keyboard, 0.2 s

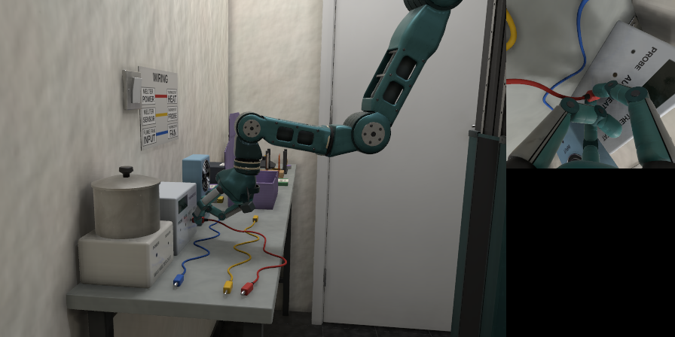R -115 279 940, -69 72 7, -72 -69 7, 21, tips 0 29 104, 11 6 148, -13 7 149. Base. Camera 1130, 0 17 99, 100 -1 0

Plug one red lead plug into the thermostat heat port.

> x15
